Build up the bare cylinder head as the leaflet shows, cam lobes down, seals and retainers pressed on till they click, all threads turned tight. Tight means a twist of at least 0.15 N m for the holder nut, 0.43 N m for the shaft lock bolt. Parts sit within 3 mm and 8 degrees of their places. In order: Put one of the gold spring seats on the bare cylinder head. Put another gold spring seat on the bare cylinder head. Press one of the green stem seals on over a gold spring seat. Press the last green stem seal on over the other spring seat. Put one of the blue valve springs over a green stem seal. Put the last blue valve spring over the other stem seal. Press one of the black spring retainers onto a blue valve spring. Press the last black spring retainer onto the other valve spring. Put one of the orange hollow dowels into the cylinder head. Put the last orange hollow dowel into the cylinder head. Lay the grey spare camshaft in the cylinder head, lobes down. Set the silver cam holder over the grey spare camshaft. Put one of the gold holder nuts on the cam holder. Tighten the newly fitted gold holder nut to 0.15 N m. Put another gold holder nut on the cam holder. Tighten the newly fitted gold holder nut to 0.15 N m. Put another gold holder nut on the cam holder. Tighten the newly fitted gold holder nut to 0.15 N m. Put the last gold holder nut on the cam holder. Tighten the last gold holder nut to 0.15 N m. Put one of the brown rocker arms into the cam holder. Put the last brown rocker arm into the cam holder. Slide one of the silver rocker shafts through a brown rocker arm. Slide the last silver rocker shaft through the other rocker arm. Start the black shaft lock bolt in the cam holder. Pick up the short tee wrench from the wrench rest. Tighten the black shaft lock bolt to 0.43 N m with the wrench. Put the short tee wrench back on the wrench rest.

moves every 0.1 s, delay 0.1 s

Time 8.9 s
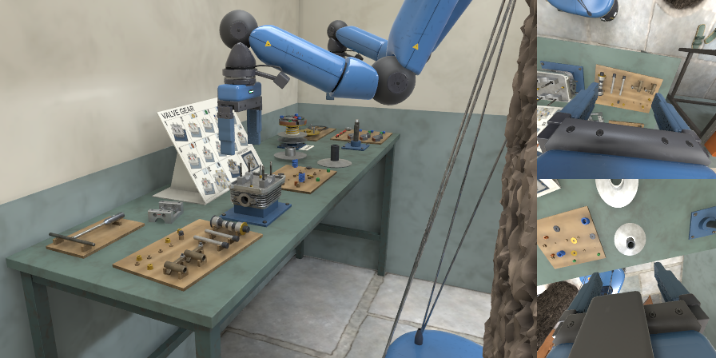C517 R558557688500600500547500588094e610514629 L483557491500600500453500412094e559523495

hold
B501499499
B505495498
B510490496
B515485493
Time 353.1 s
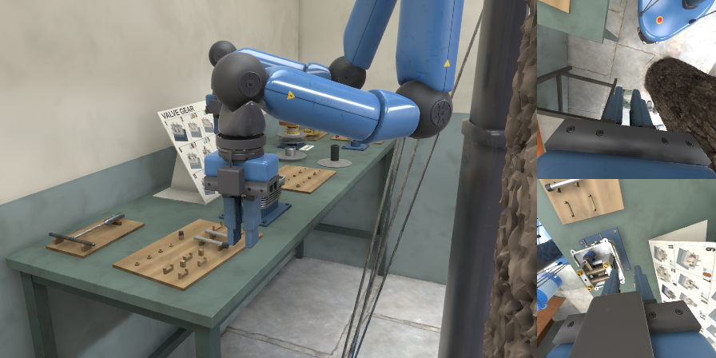C517 R469573564500600500411500546022e546525554 L488573408500600501592500462017e559529444

R512522441500456500500 L520491448499520500500
R512525443500457500500 L520492453499519499500
R511530445499459500500 L516494464499515499500
R510533447499460500500 L511496476499510500500
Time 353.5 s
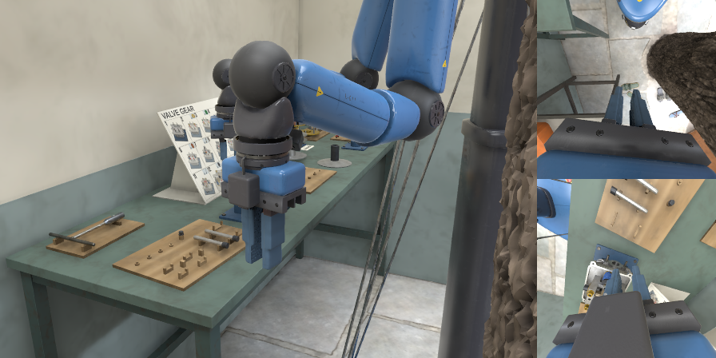C517 R474584537500600501402500481022e552527548 L496569387500600500577500436017e554529440

R509534448499461500500 L505498488499505500500
R509535449499462500500
R509533454499466500500 L500499500
R507530462499471500500
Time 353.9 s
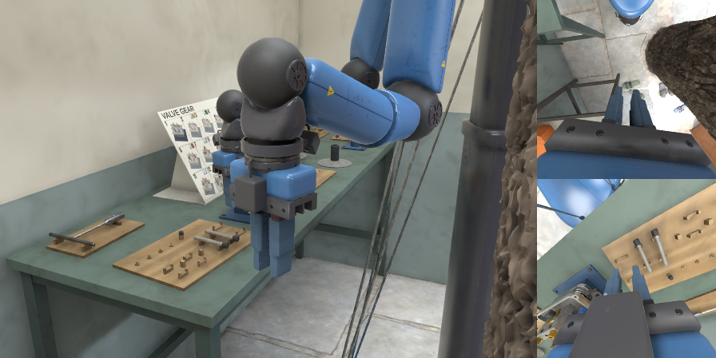C517 R478600515500600500430501429022e552527543 L498569382500600500573500431017e552529438

R504527476499481500500 L500500500
R501522488499491501500
R500513496
R500505499
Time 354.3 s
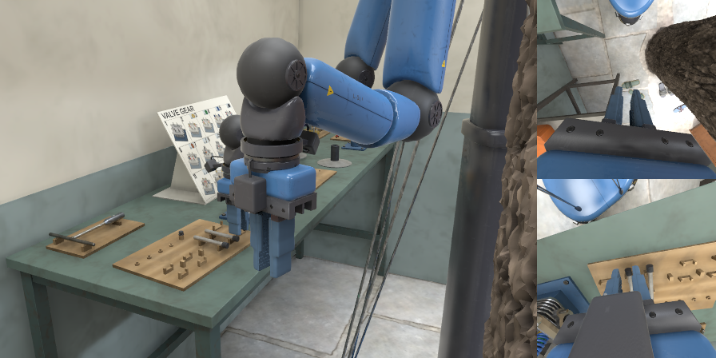C517 R480611505500600500450500414022e548525538 L498569382500600499573500431017e552529438

R500501500500500500500
hold
hold
hold
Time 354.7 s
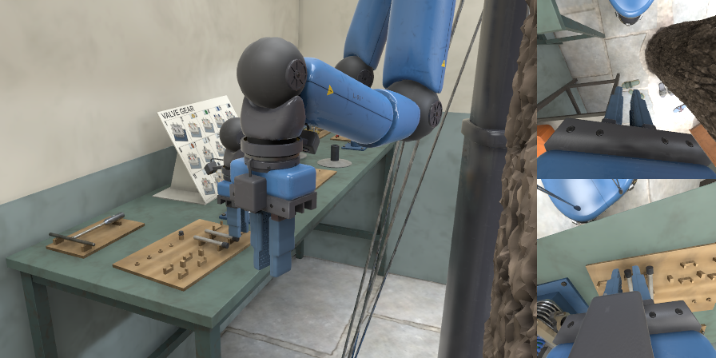C517 R480611505500600500450500413022e547525537 L498569382500600499573499431017e552529438

hold
R500505500500501500500
R500510500
R500510499
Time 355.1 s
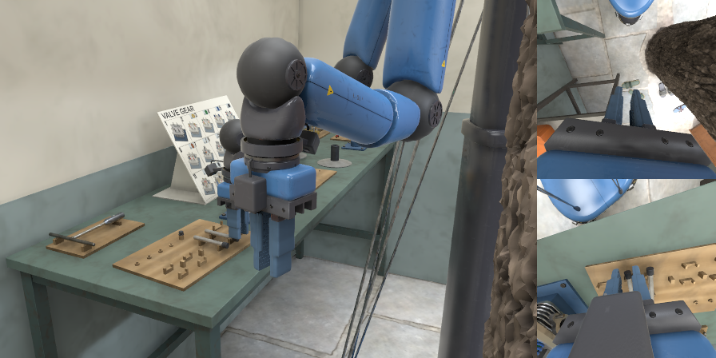C517 R480613505500600500449500414022e547525537 L498569382500600499573499431017e552529438

R500506499
R500503500
hold
hold
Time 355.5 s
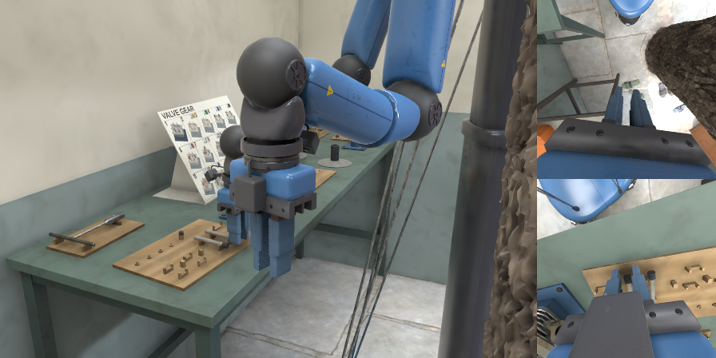C517 R480616505500600500449500414022e545524537 L498569382500600499573499431017e552529438

R500499500
hold
hold
R500500500500500500478
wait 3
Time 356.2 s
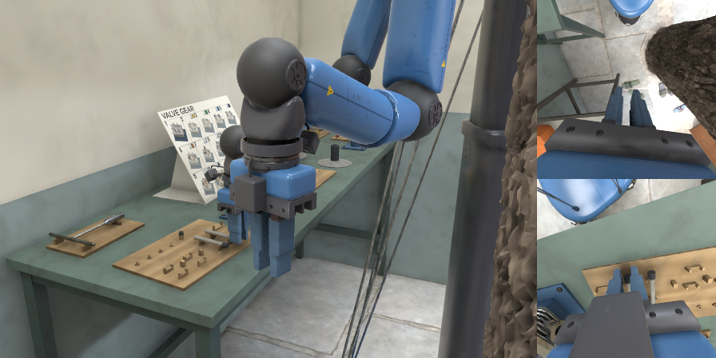C517 R479616505500600500449500414013e545524537 L498569382500600499573499431017e552529438

hold
hold
R500492500
R500478500
R502462502
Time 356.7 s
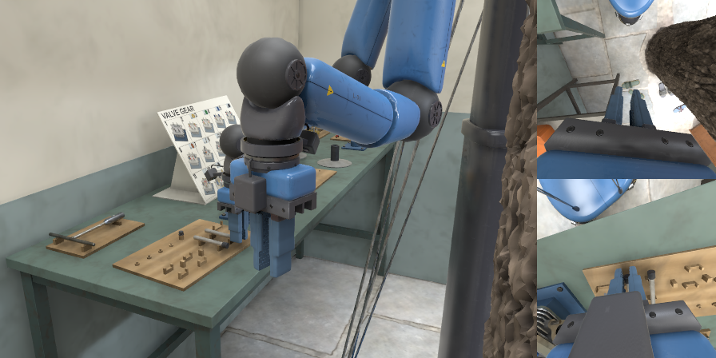C517 R479614505500600500449500414013e546524537 L498569382500600499573499431017e552529438

R506448506
R509443509
R513447512500499499500
R518458518
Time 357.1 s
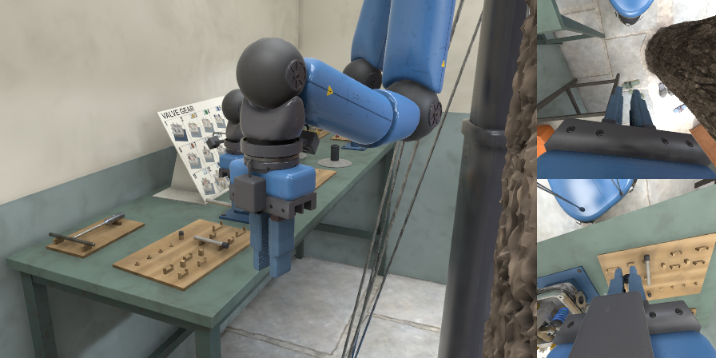C517 R482593507499600500449499414013e554527541 L498569382500600499573499431017e552529438

R524471524500498499500
R531483531
R539493539501498500500
R545499544501497500500
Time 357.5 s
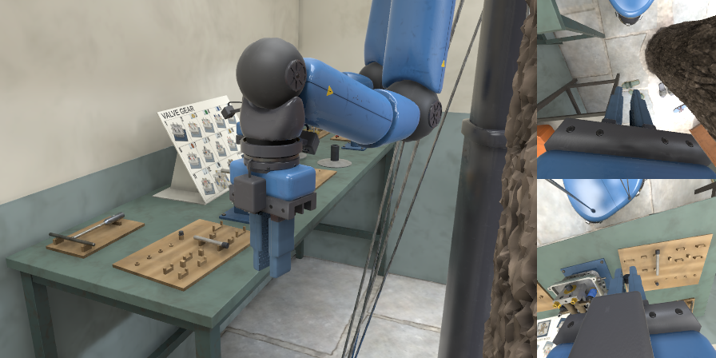C517 R492579517500600499451499413013e566529547 L498569382500600499573499431017e552529438

R547500546500497500500
R543500542500497500500
R536501535501497500500
R526506526
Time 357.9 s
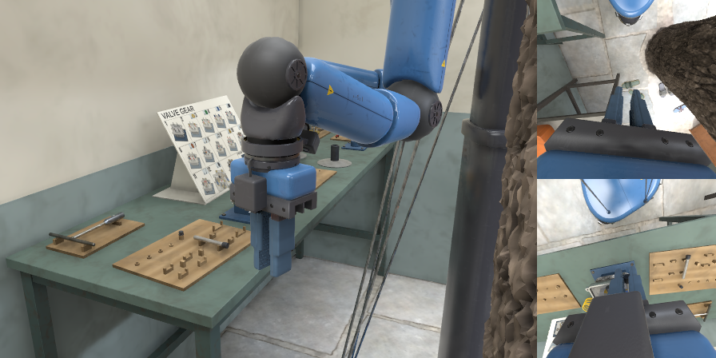C517 R512579536500600499455499411013e590528553 L499569382500600499573500431017e552529438

R514513515
R506519507
R502522502
R500517500
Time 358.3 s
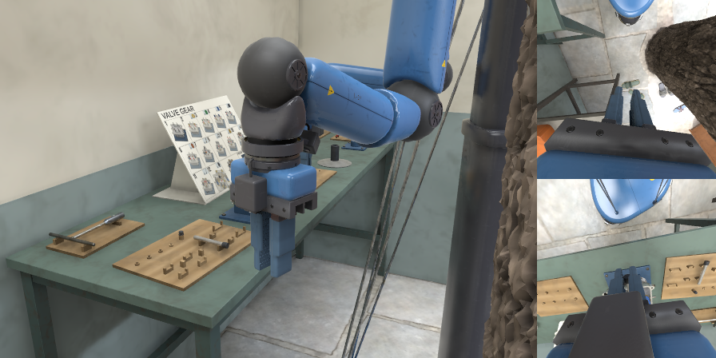C517 R520584544500600500457500410013e599525553 L498569382500600499573500431017e552529438

R500508500
R500502500
hold
hold
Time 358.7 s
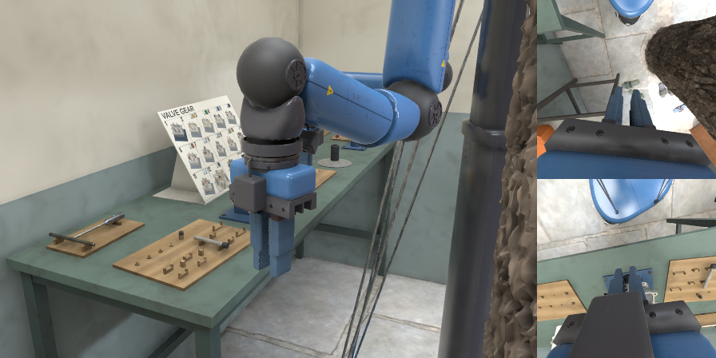C517 R520589544500600500457500410013e599525553 L498569382500600499573499431017e552529438

hold
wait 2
R498500501
R496500502
R495499502
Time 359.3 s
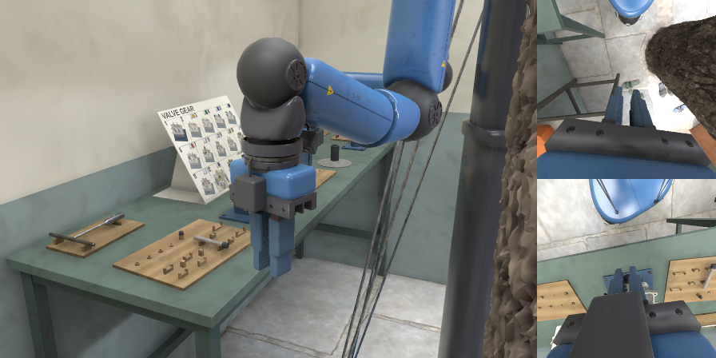C517 R519589544500600500457500410013e599526552 L498569382500600499573499431017e552529438

R496499502
R496500502
R497500502
hold
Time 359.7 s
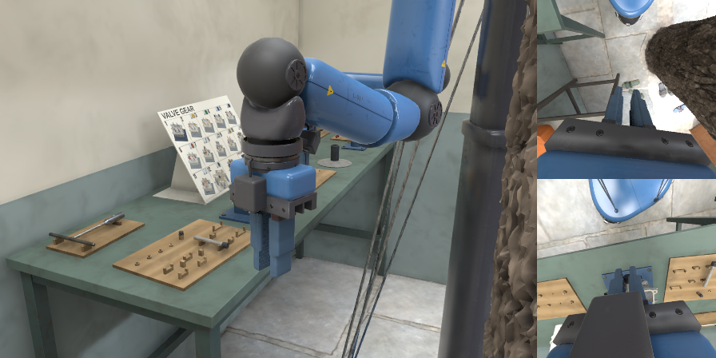C517 R517589545500600500457500410013e597526552 L498569382500600499573499431017e552529438

hold
R495500502
R489500505
R486499507
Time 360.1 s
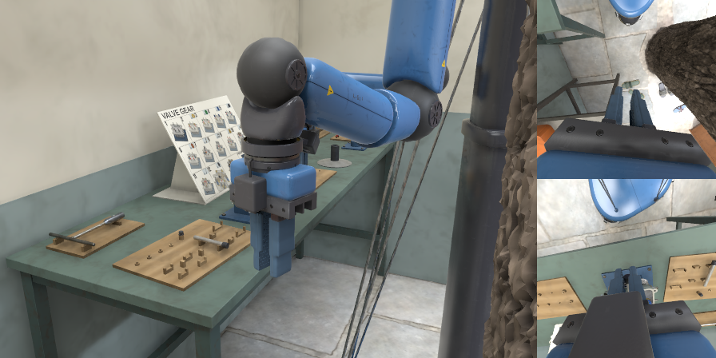C517 R516589545500600500457500410013e596526551 L498569382500600499573500431017e552529438

R485500507
R483500508
R482500509
R482500509
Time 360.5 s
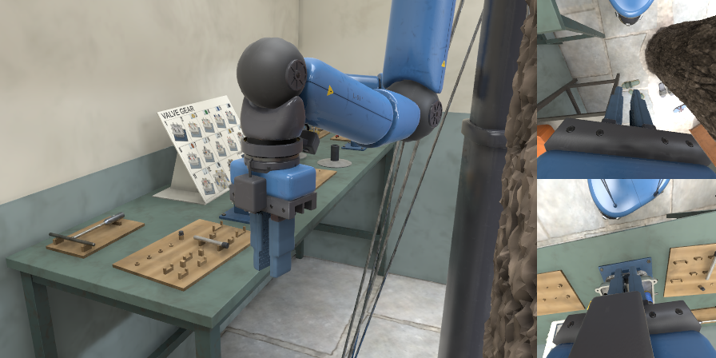C517 R510589549500600500457500410013e590528550 L498569382500600499573499431017e552529438

R483500508
R485500507
R488500506
R491500505
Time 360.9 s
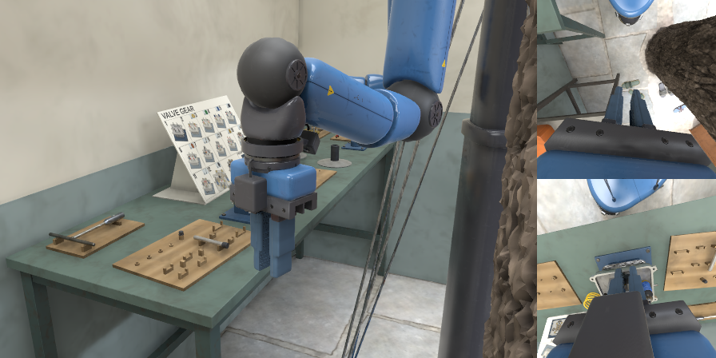C517 R502589552500600500456500410013e582529549 L498569382500600499573500431017e552529438

R494500503
hold
hold
R499500501500500500510
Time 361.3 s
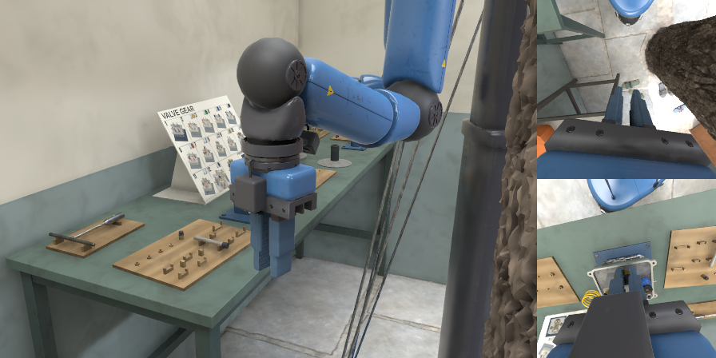C517 R500589553500600500457500410013e579529549 L498569382500600499573500431017e552529438

R499500501500500500504
hold
hold
R499493500
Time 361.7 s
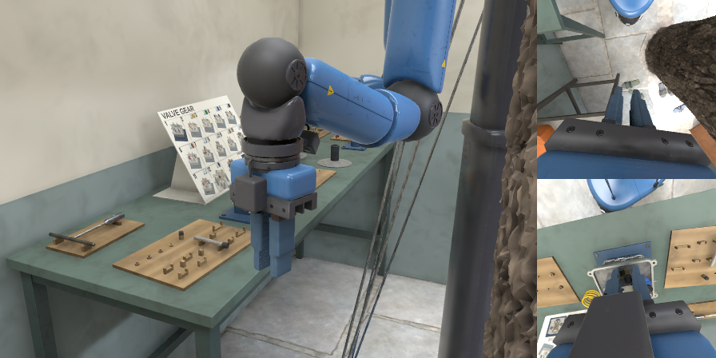C517 R500589554500600499457500410023e579529549 L498569382500600499573499431017e552529438

R499482500
R497477497
R495481490
R491490478500501500500
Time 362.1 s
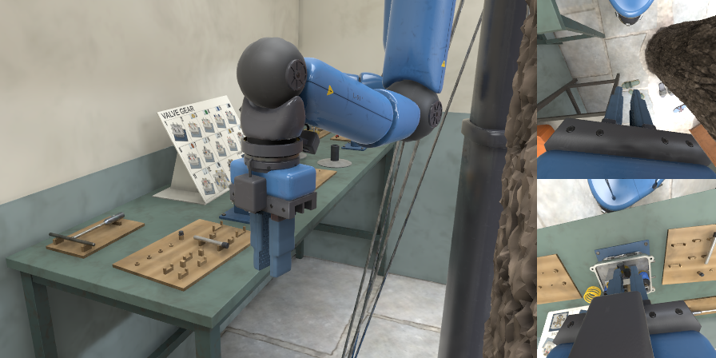C517 R499583553500600500457500410017e578529549 L498569382500600499573499431017e552529438

R485497464
R481505453500502500500
R478513447500503500500
R477520446
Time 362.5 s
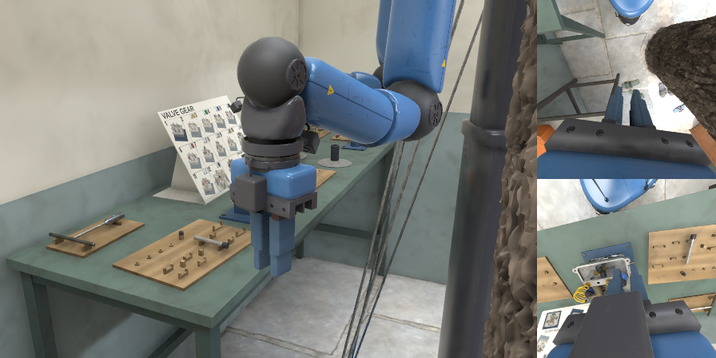C517 R493581538500600500455500411017e571529550 L498569382500600499573499431017e552529438

R478527447499502500500
R479532449499502500500
R479533450499502500500
R480532453499502501500
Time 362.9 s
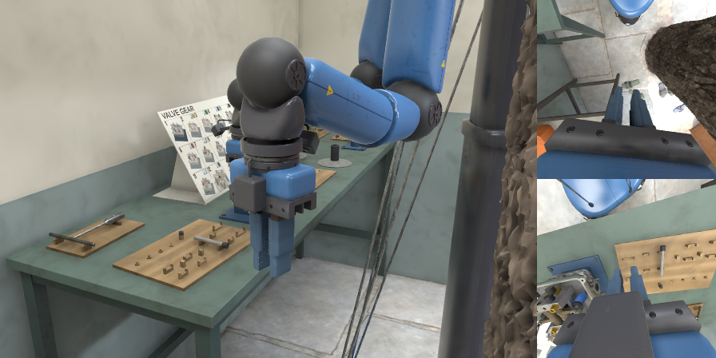C517 R483593515501600500452501412017e557528544 L498569382500600499573499431017e552529438

R483530459499502501500
R488527470
R493524484
R497518494
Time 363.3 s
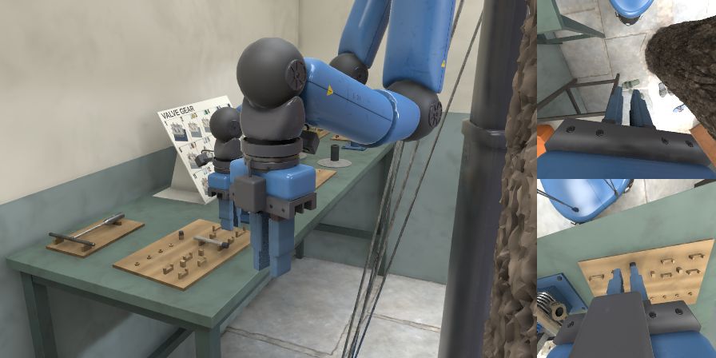C517 R475606497500600500450500413017e542522533 L498569382500600499573499431017e552529438

R499509499
R500503500
hold
hold
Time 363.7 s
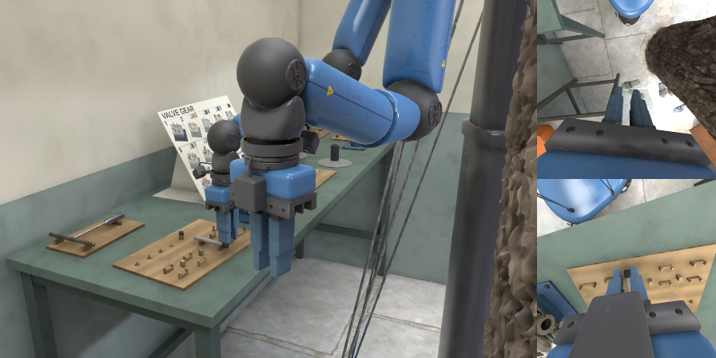C517 R474611496500600500450500413017e539521531 L498569382500600499573499431017e552529438

hold
hold
hold
R500500500500501500505
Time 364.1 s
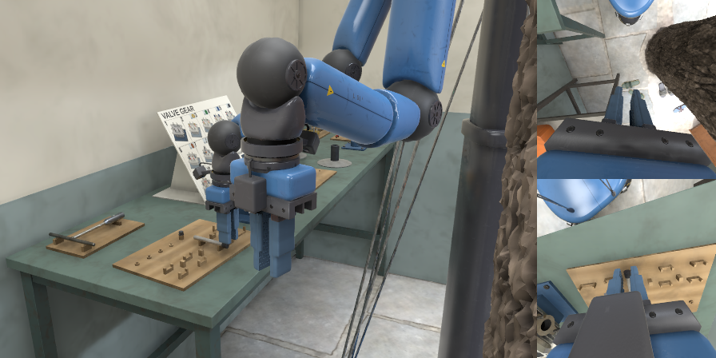C517 R474611496500600499450500413017e539521531 L498569382500600499573499431017e552529438

R500501500
R499505500
R500508500
R500509500
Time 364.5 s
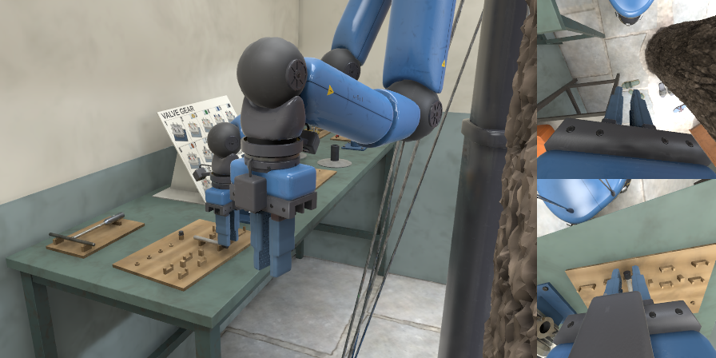C517 R474613496500600499449500414022e538520531 L498569382500600499573499431017e552529438

R500508500
hold
hold
hold
R500500501500500500478
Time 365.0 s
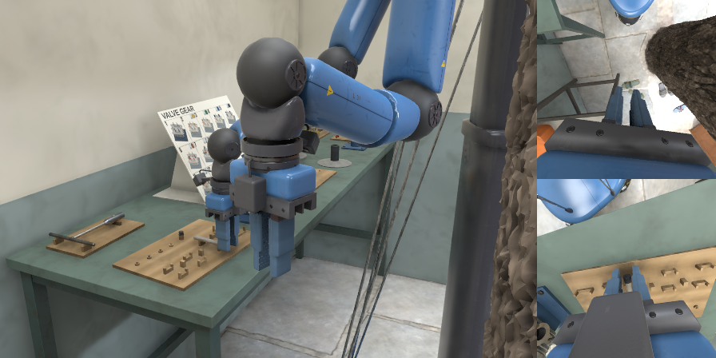C517 R474615496500600499449500414022e536519530 L498569382500600499573499431017e552529438

hold
R500500500
hold
hold
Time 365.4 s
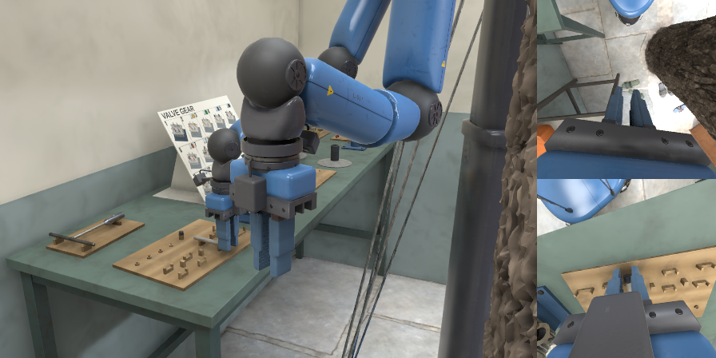C517 R474616496500600499449500414013e536519530 L498569382500600499573499431017e552529438

hold
R500493500
R500480500
R503467504
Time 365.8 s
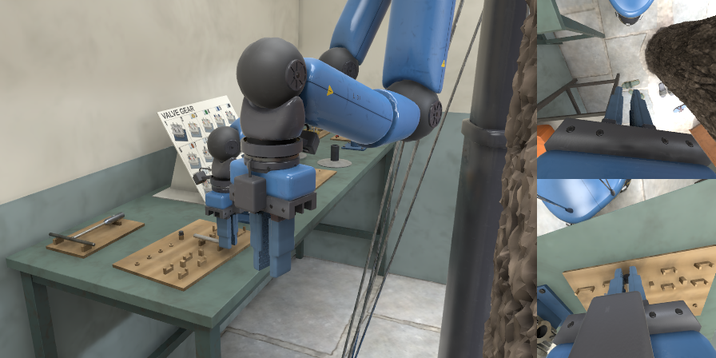C517 R474613496500600499449500414013e537520530 L498569382500600499573499431017e552529438

R509458510
R515453516
R520451522501499499500
R524455528501498499500
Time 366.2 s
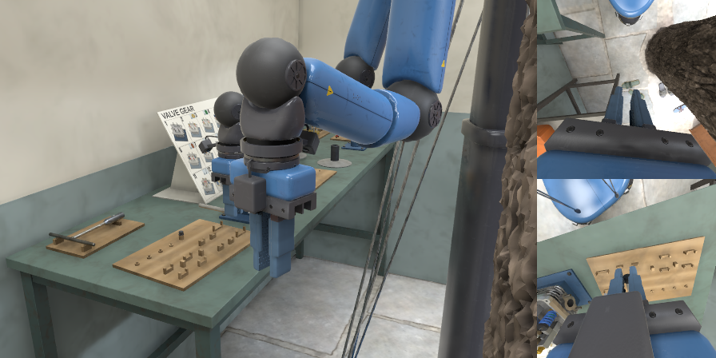C517 R479594501500600499449499414013e548525537 L498569382500600499573499431017e552529438

R527463532
R531475535500498500500
R536486540
R539494544501498499500
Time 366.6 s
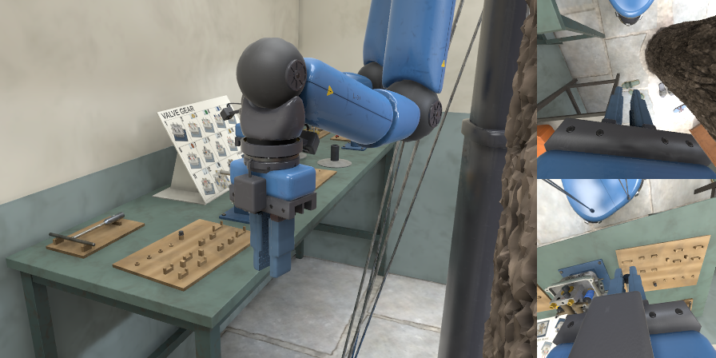C517 R491580515499600499452499412013e563529545 L498569382500600499573499431017e552529438

R541499546501497499500
R541500547
R541500547500498500500
R537501542
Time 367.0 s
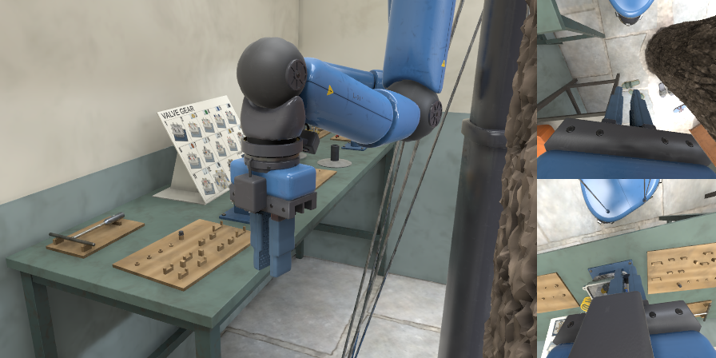C517 R510579536500600499454499411013e584529553 L498569382500600499573500431017e552529438

R531502534501498500500
R522506524
R512513514
R505519507
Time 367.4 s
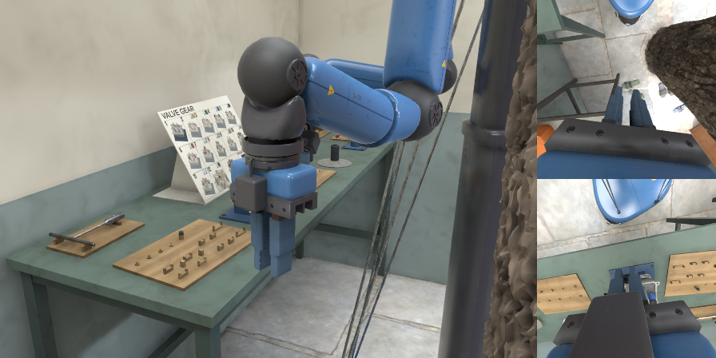C517 R522582549500600499456499410013e602525550 L499569382500600499573500431017e552529438

R501521503
R500517501
R500508500
hold
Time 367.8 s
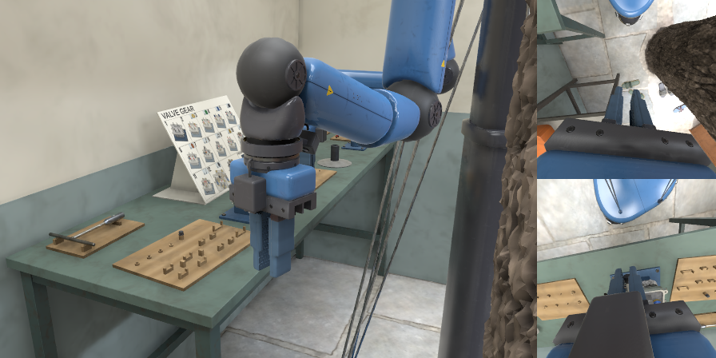C517 R522589550500600500456500410013e602525549 L498569382500600499573499431017e552529438

hold
hold
R500500500
hold
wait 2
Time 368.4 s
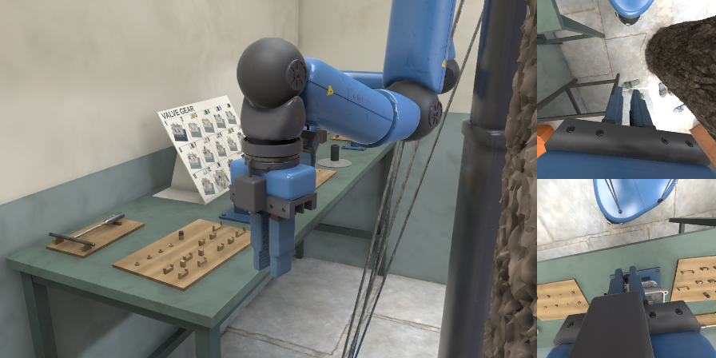C517 R523589550500600500456500410013e602525550 L498569382500600499573499431017e552529438

R498499501
R495499502
R495500502
R496500502
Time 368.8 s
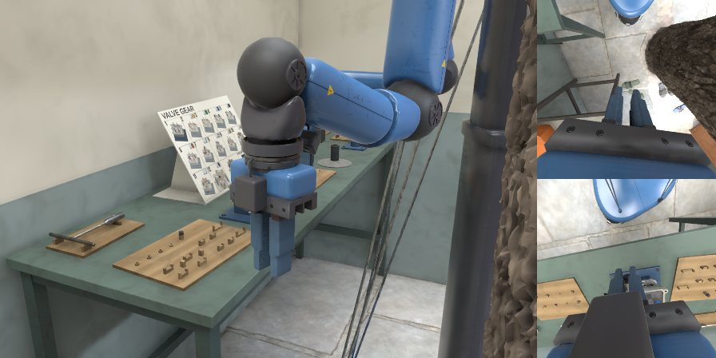C517 R521589550500600500456500410013e601525549 L498569382500600499573499431017e552529438

R497500501
R497500501
hold
hold
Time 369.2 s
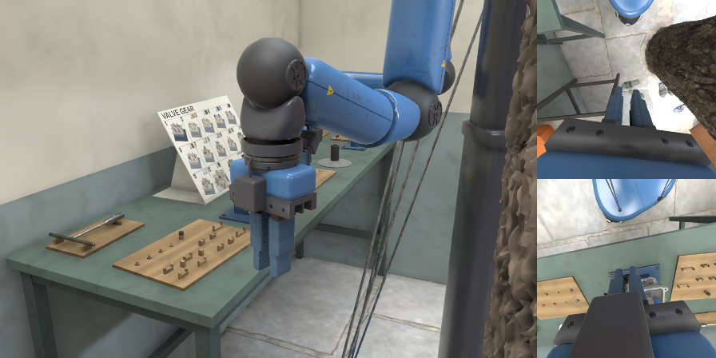C517 R520589551500600500456500410013e600525549 L498569382500600499573499431017e552529438

hold
R495499503
R489499505
R486500507
R485500507
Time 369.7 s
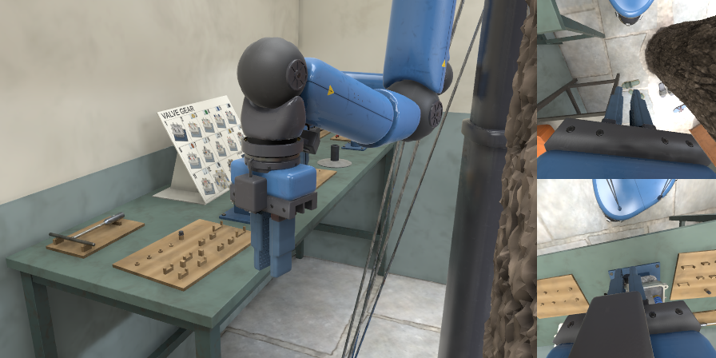C517 R518589552500600500457500410013e597526549 L499569382500600499573500431017e552529438

R483500508
R482499509
R483499508
R483500508
